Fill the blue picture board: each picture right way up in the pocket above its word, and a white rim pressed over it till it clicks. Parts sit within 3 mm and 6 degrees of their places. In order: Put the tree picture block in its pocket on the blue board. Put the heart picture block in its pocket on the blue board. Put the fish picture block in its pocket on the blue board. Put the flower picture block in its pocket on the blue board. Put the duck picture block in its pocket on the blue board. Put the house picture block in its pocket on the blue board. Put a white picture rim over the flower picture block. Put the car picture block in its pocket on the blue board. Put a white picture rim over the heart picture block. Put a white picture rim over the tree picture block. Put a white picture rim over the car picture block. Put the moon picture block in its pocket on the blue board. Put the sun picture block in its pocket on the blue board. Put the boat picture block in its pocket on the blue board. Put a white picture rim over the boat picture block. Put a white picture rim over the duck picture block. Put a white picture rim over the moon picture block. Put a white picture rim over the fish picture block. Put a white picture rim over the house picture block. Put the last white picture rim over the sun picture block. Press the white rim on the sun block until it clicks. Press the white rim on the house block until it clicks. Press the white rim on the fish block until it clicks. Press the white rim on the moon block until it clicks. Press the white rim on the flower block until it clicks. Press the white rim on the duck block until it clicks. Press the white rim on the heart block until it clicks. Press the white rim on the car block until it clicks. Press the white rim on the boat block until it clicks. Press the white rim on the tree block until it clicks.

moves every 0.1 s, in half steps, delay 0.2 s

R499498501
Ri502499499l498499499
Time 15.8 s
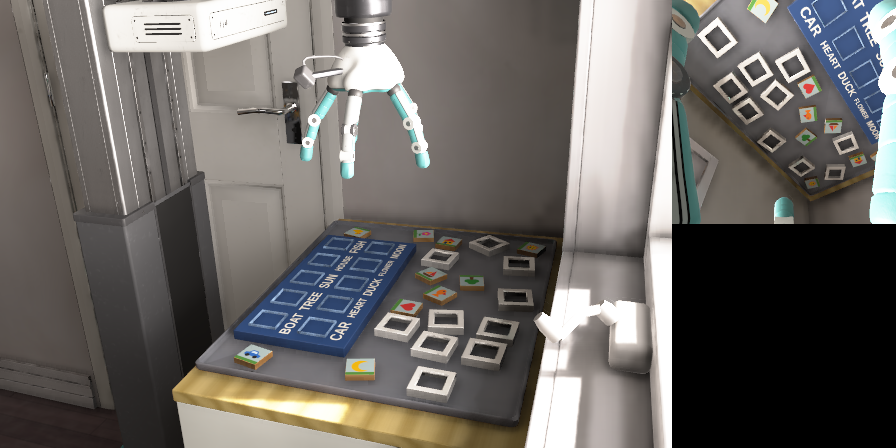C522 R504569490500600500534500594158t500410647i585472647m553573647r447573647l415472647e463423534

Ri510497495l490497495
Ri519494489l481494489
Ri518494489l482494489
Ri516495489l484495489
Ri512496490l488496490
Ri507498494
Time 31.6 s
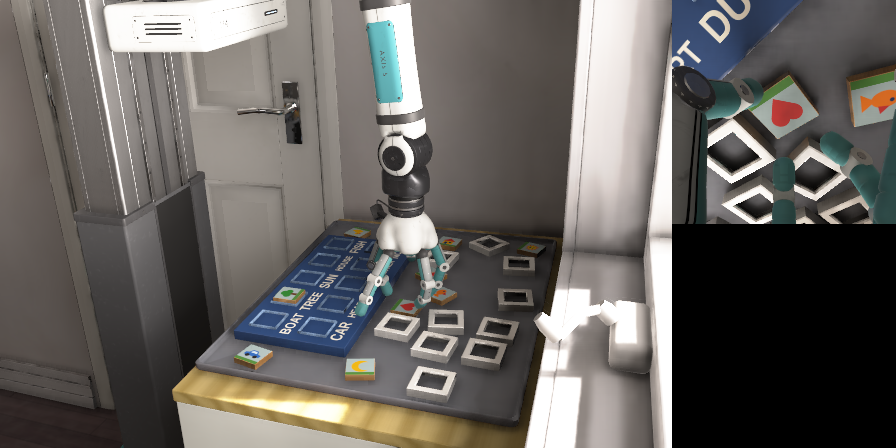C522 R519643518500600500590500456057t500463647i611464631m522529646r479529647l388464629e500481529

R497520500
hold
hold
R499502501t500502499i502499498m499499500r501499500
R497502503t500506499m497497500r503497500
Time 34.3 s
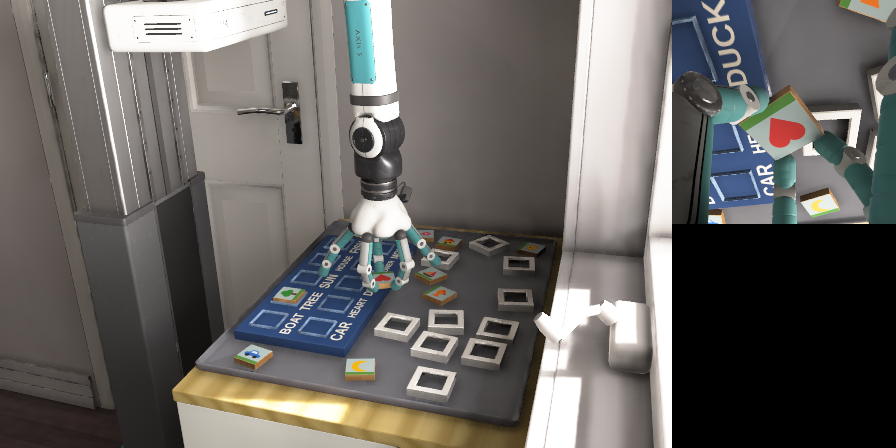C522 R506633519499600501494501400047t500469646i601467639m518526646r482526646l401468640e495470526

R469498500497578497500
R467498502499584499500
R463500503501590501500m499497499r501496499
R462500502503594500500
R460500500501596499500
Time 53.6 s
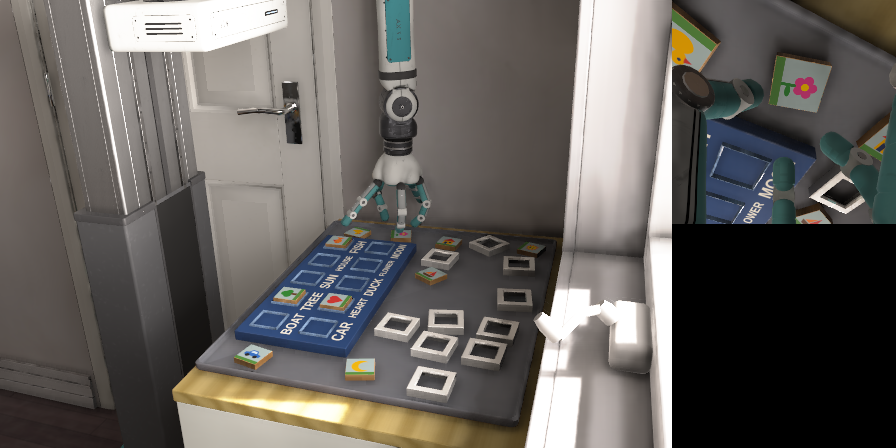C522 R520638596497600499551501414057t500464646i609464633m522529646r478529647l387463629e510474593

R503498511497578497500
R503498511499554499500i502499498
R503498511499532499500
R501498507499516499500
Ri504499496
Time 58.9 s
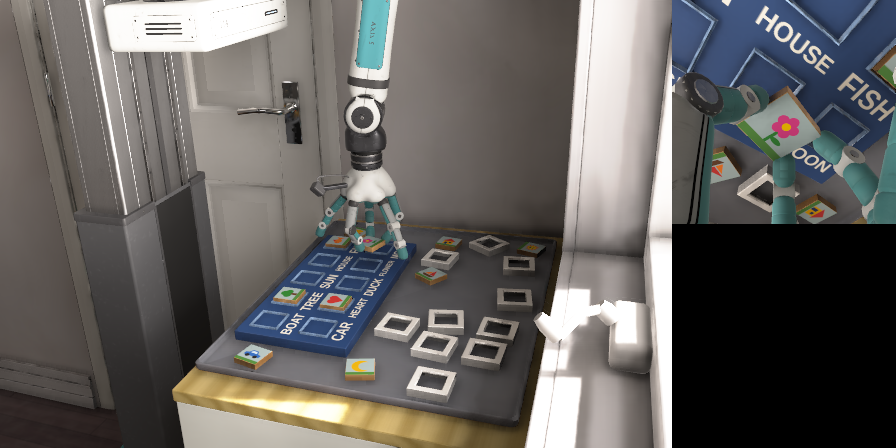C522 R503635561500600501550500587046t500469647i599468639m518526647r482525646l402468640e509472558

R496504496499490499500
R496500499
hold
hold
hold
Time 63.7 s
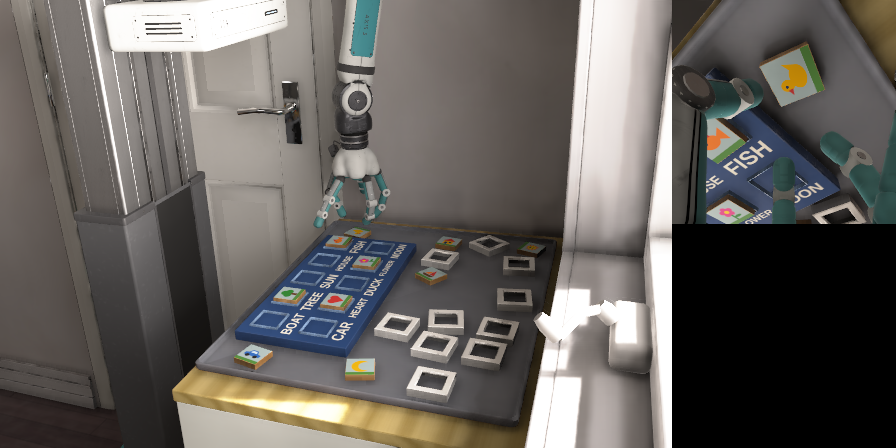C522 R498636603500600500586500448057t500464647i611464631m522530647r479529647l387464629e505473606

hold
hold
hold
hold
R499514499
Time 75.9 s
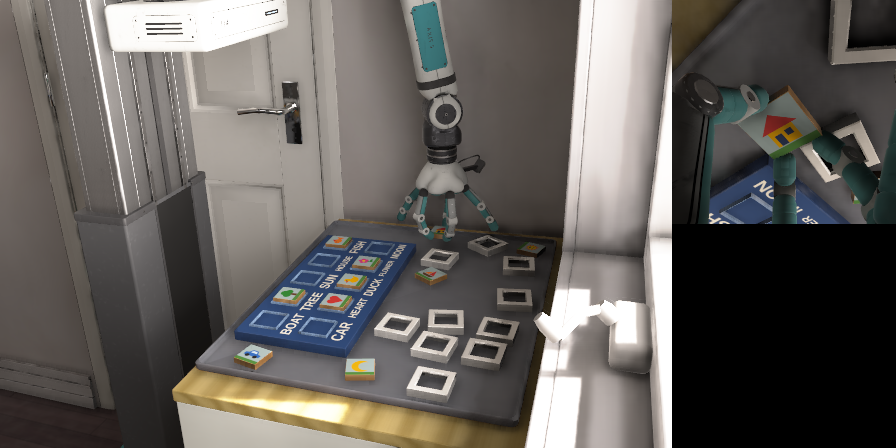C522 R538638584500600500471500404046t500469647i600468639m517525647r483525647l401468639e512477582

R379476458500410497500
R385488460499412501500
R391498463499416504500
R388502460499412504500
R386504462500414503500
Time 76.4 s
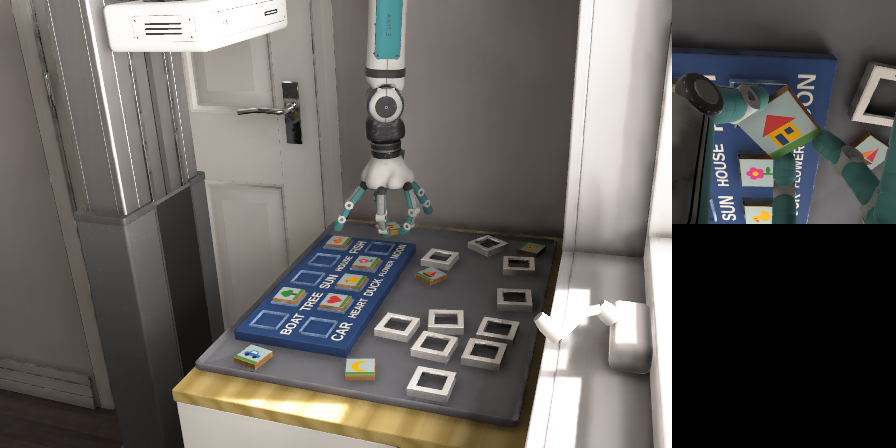C522 R509633574501600500546500411045t500469647i599468639m517525647r483525647l401468640e510469574

R398510464500422500500
R406516467500428500500
R432516475500448500500
R459512485499468501500
R480506495499484501500m500494498r500495499
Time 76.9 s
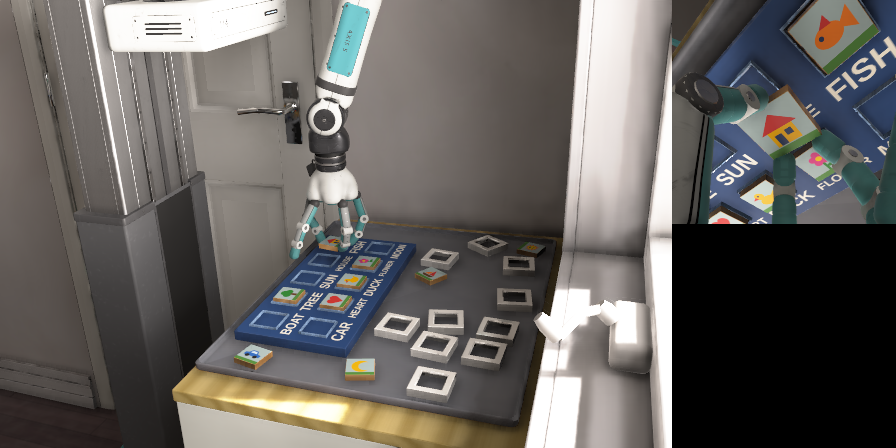C522 R484636565500600501591500459045t500469647i599468640m517525647r483524647l401468640e511476560

hold
hold
hold
hold
hold
R499508499
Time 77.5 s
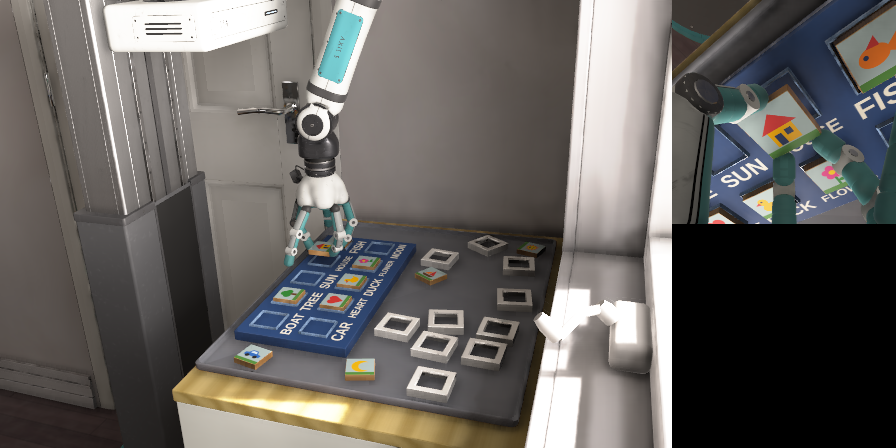C522 R481637565499600500594501466045t500468647i599468640m518524647r483524647l401468640e511477559

R500516497500500497500t500506498i500499500m500496499r499496499
R499518499i502499499m500497499r499497499l498499499
R499518499t500505498i503499498l497499498
R499514499i504499498m500497499r500498499l496498497
R499510499i504499497l496498497
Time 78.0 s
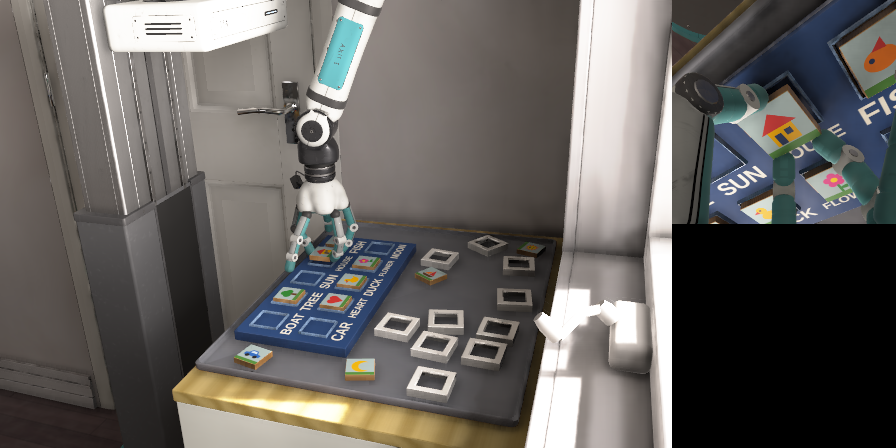C522 R482641565500600500594500466046t500468647i600467639m518525647r482525647l400468639e511482559

R499504499i504499497m500497499l496498497
Rt500505499i503499497l496499498
Rt500504499i503499498l497499498
hold
Ri502499499l497499498
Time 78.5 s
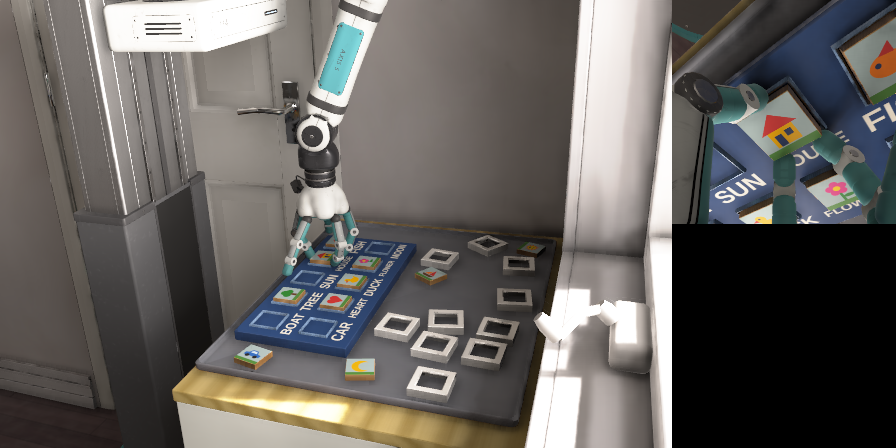C522 R482643565500600500594500466046t500468647i606466635m518525647r482525647l393465634e511483559

Rm500498500
hold
hold
Rt500502500m500499500r500499500l499500499
Rt500499500m500500499r500499500l502500501
Rr499500500
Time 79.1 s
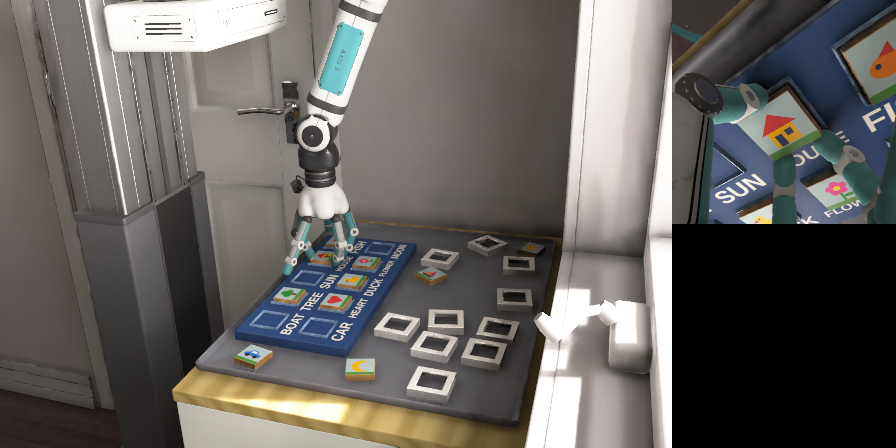C522 R482643565500600500594500466047t500468647i608465634m518525647r482525647l392465634e511483559

Rt500499500m501501500r499501500
Rt500499500m501501500
Rt500499500m501502500r499502500l496499497
Rt500494500m503504500r497504500l495499496
Rt500495499i503499498
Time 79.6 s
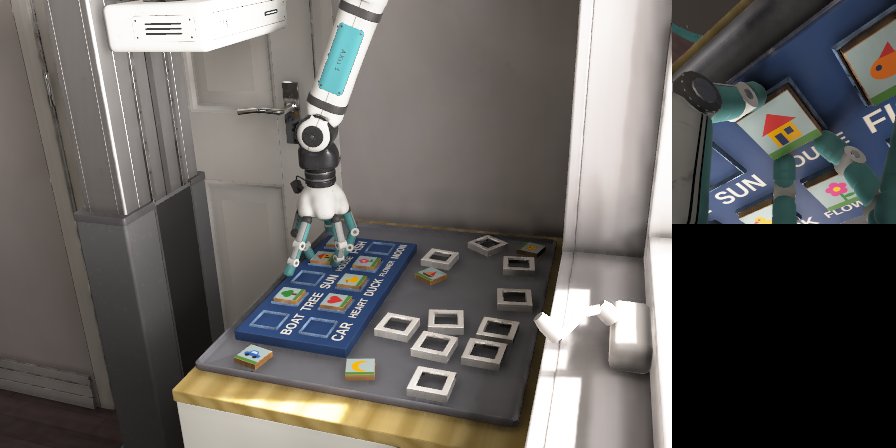C522 R482643565500600500594500466050t500466648i608465634m519526647r481526647l398466638e511483559

Rt500498499i504499497l495499496
Ri504499497m501501500r499501500
R497492500
R497482500i502499498l496499497
R503472500t500501500l496499497
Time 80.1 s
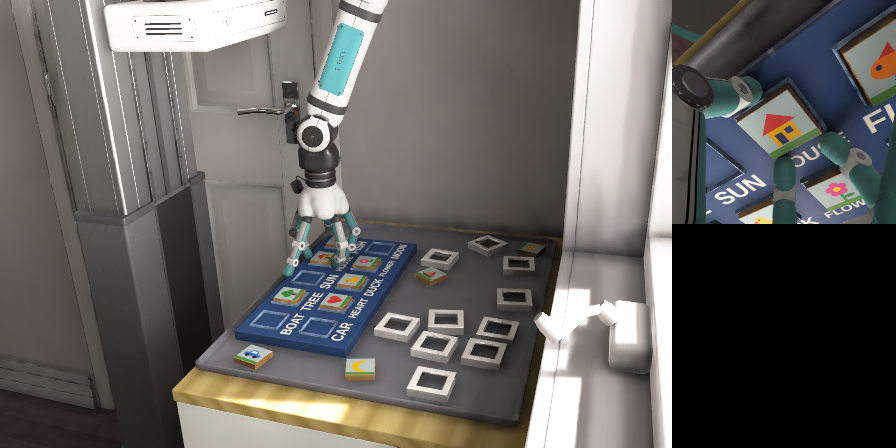C522 R482643565500600500594500466058t500463647i611464631m521530647r479530647l394466636e511483559

R510462498500502500500l496499497
R531462500l496499496
R555472501500504500500l496499496
R581484503500506500500l497499497
R599492505500508500500
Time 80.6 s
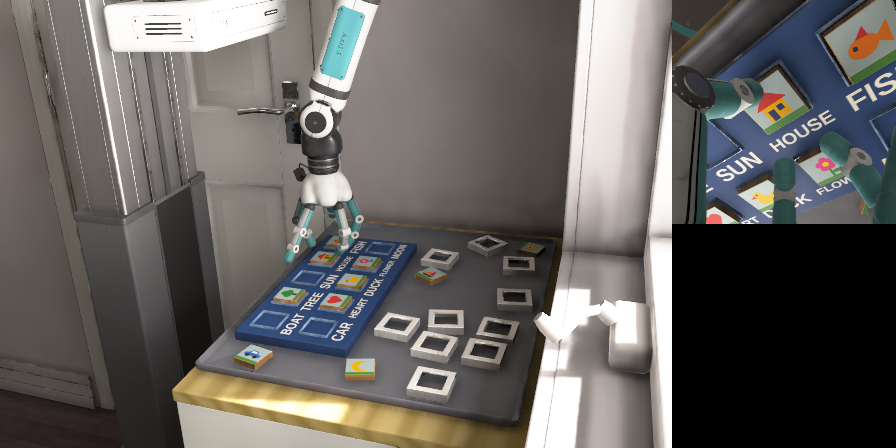C522 R486635565500600500593500465057t500464647i613463629m521530647r479530647l390464632e510472561

R610496504500508500500
R612498503501508499500
R612500503501508499500
R612504503500508500500
R605510504500506500500
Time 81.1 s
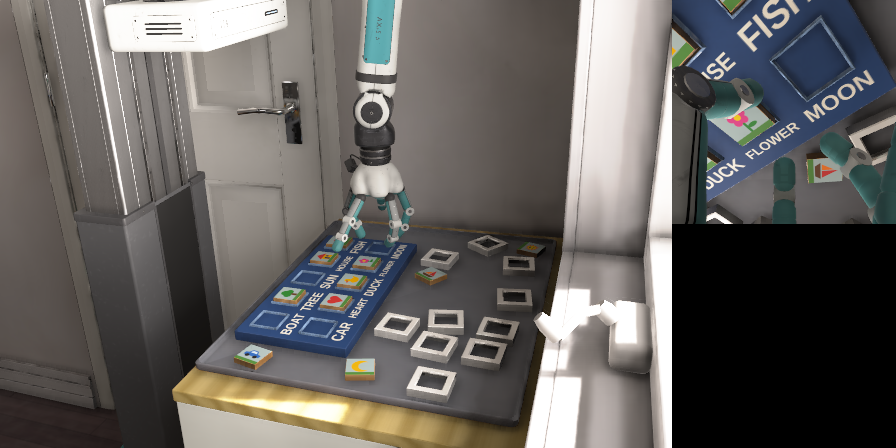C522 R514633566500600500591500458057t500464647i613463629m521530647r479530647l387464629e510469566

R591514505500506500500
R568516502
R540514500501504499500
R517508500
hold
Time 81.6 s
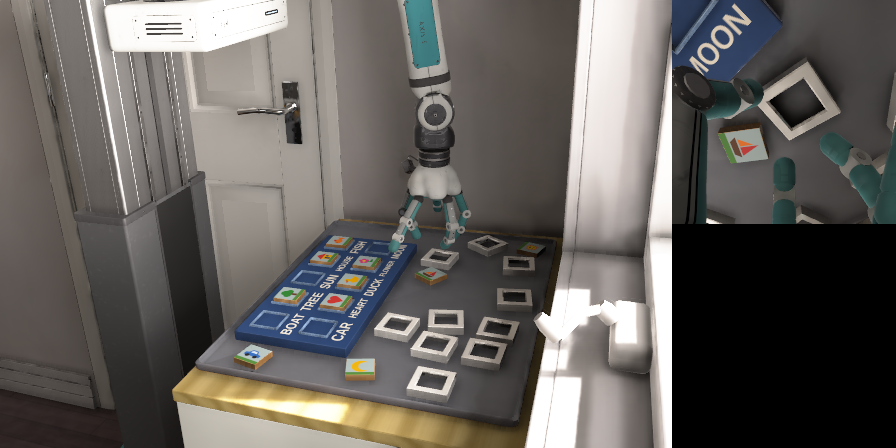C522 R538637567500600500588500453057t500464647i613463629m521530647r479530647l387464629e512476569

hold
hold
R499504499t500497500m502502500r498502500
R500508500500498500500t500493500m504505500r496505500
R500508500t500493500m504505500r496506500
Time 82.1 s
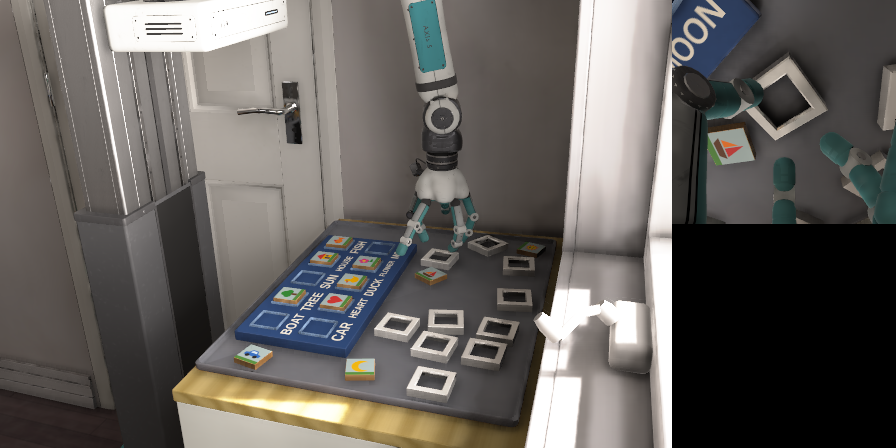C522 R540638567500600500588500452057t500464647i613463629m521530647r479530647l387464629e512477569

R497508500m503504500
R497512500
R499516499
R499522499
R497528500
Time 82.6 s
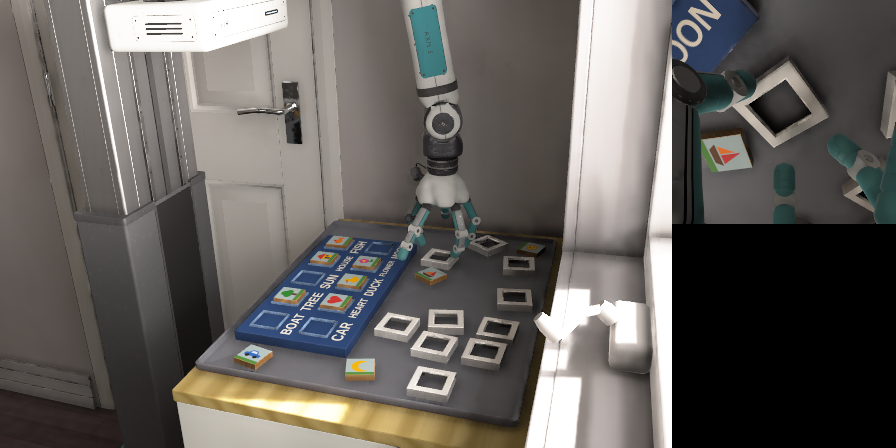C522 R540641567500600500588500453072t500456647i613463629m525535647r475536647l387464629e512481569

R499522499
R499514499
R499506499
hold
hold
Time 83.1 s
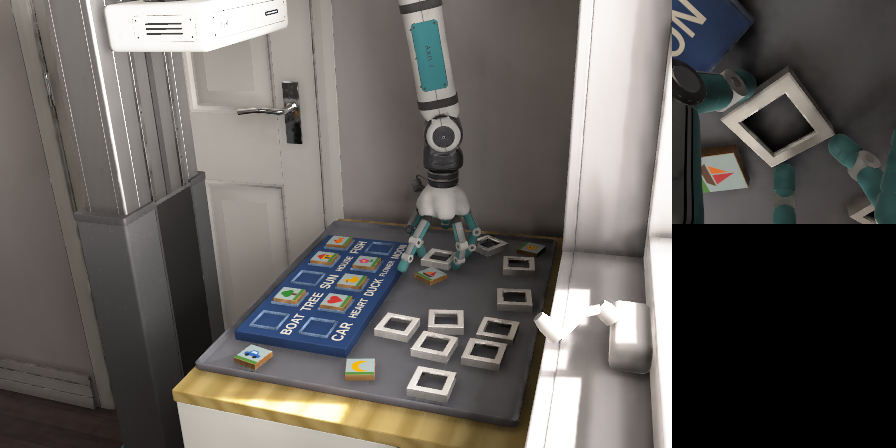C522 R540647567500600500588500453072t500456647i613463629m526535647r474536647l387464629e513486569

hold
R496496499t500504500m498497500r502496500
R494494500t500505500m497495500r503495500
Rt500505500
R499498499t500505500m497495500r503495500
Rt500502499m499499499r501498499
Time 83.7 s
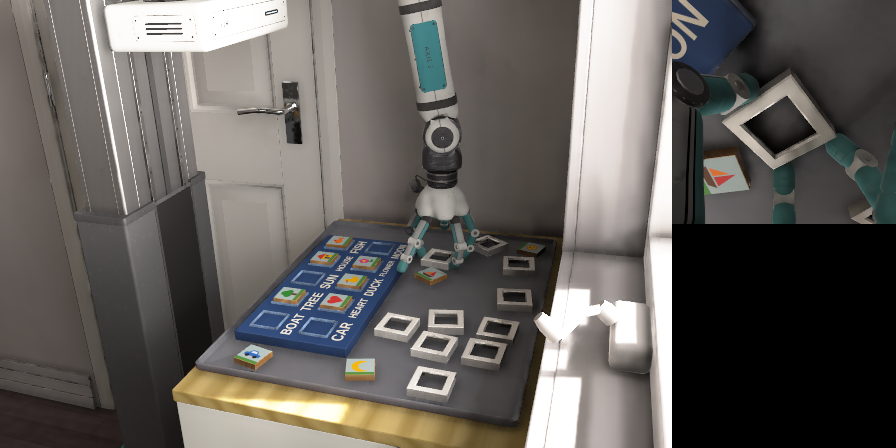C522 R539647567500600500588500453064t500460647i613463629m524532647r477532647l387464629e513485569

Rt500505498i498501502m497497498r503496498l503501503
Ri496502504l506502505
Rt500506499i494502505m498496499
Ri495502505l506502505
R497496500i496501503l506502505
R497488500i495501503l506502505
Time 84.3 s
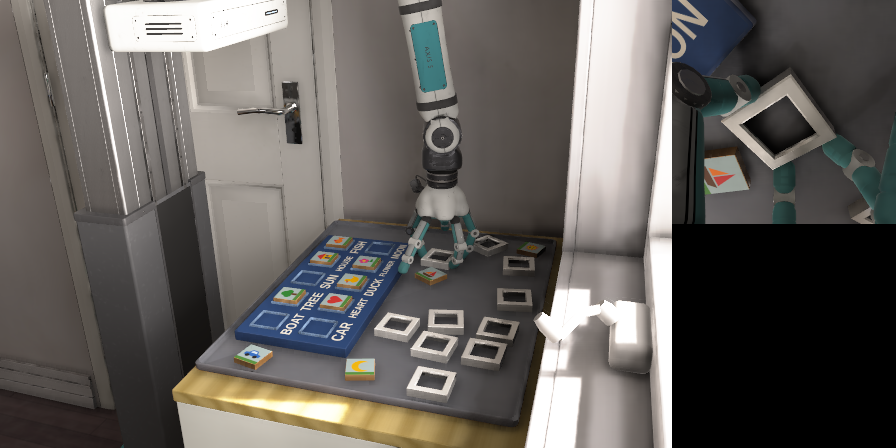C522 R540647567500600500588500453062t500461647i608465634m522532646r478531646l393465634e513486569

R496476499
R489464494i495501503m498496499r501496499
R474458492500498500500i496502503l501500500
R447458485500494500500
R421462478500492500500
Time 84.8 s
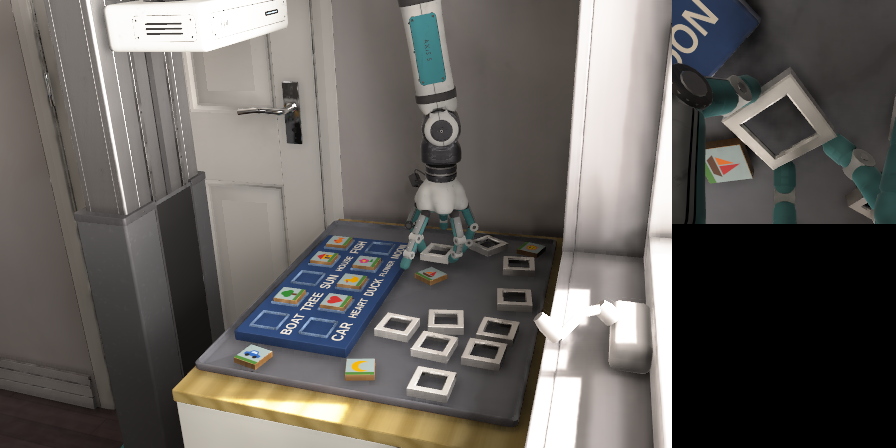C522 R538641567500600500588500453062t500461647i602467638m523532647r478532646l399467639e512479568

R398472470500490500500t500506498i498500501m499496499l502501501
R385484466500488500500
R389502467500488500500
R406512473500490500500
R436516482499494501500
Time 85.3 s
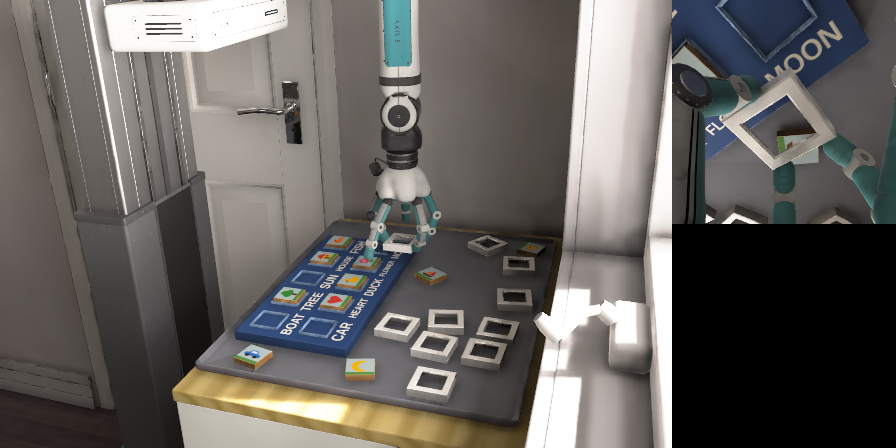C522 R514634560501600500592500461062t500461647i598468640m523532647r477532646l401468640e509470560

R465512491500496500500
R483506497
hold
R499498499
hold
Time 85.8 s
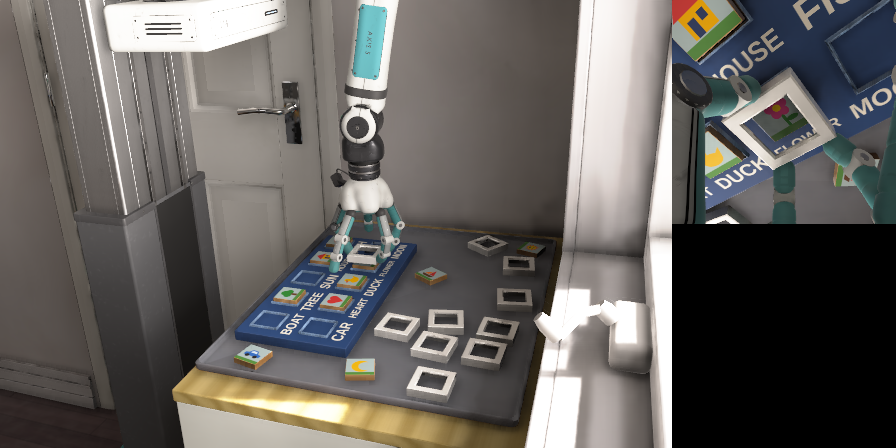C522 R502638557501600500594500466062t500461647i598468640m523532647r477532646l401468640e509473555

hold
hold
R500506497t500505498i501500499m500496499r500496499l500499500
R500512497t500504499i503500498m500497500r500497500l498499499
R500516497i504499498l497499498
R499516499t500504499i505499497r500498500l496499497
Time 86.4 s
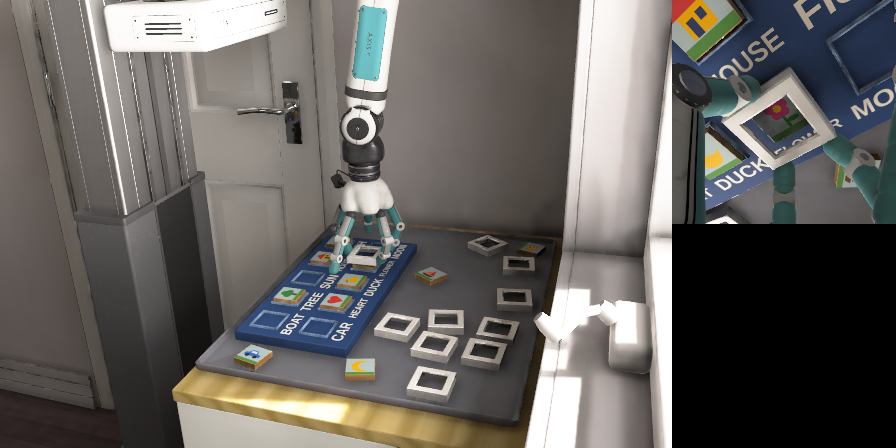C522 R503639557500600500594500465062t500461647i599468640m523531647r477531647l401468640e509475555

R497512500t500503499i504498497l496499497
R499506499500500500500i504499497m499498499l496498497
R499502499l496499497
Ri503499498
Rl497499498
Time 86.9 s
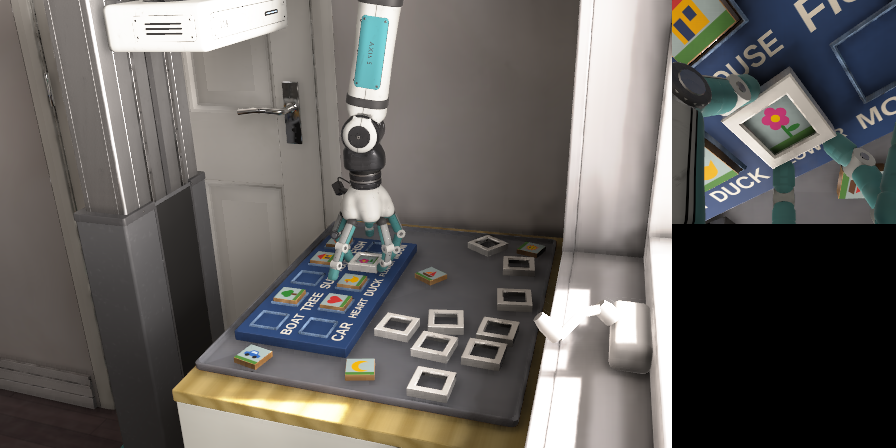C522 R503642557500600500594500465063t500460647i605466635m523531647r477532647l395466635e510478555

Ri502499499m500498500
Rt500502500m500499500r500499500
Rt500501500i499500500l501500501
Rt500499500i499500500m500500499r500501500l502501501
Ri499500500m500501500
Rt500499500m501501500r499501500
Rt500499500m501501500r499501500
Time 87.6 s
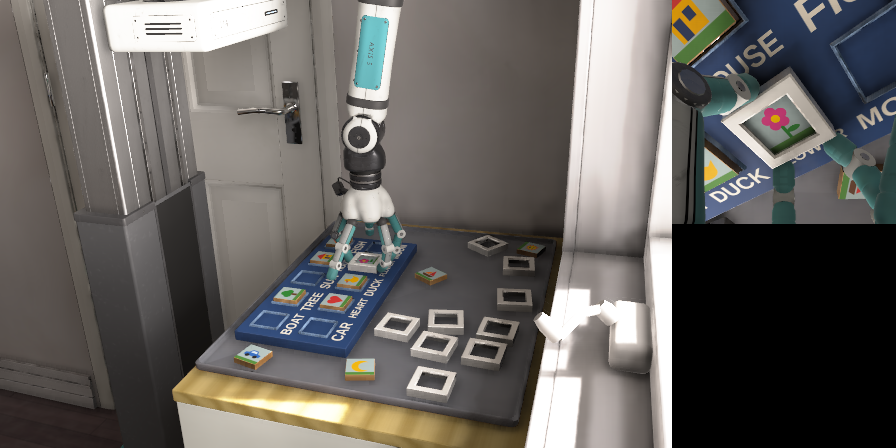C522 R503642557500600500594500465064t500459647i606465635m523532646r477532647l394466635e510478555

Rt500497500m502503500r497503500
Rt500497500m502503500
Ri502500499l497499498
Ri504499497l495498497
Ri505499496l495498496
R496488499i504499497l496499497
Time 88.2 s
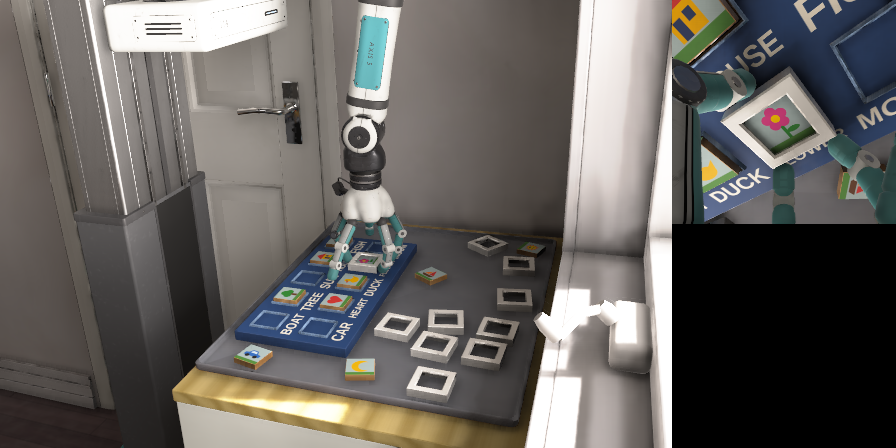C522 R503642557500600500594500465072t500456647i608465633m526535647r474535647l392465633e510478555

R497476497i503499497
R494466492500502500500l498499498
R487462482500506500500
R470468459500512500500
R455480437500518500500i502499498l498499498
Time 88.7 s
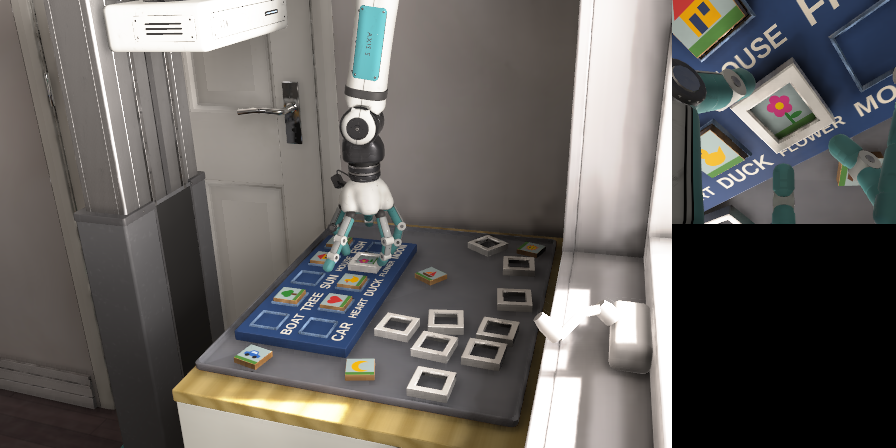C522 R502636555500600500593500464072t500455647i609465632m526535647r474535647l388464630e508472553

R444492414500524500500i502499498
R435496403500526500500
R431498399500528500500l499500499
R430498398499530501500i504499496
R430500398499530501500
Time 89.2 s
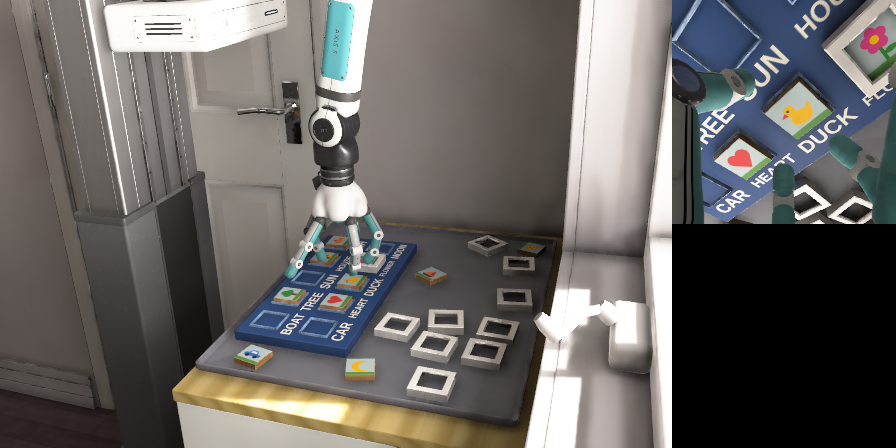C522 R487633533500600501583500445073t500455647i608465633m526535647r474535647l387463629e495469527

R430500398499530501500l499500499
R430500398499530501500
R431498396500530500500
R431502399500528500500
R434506402497528500500
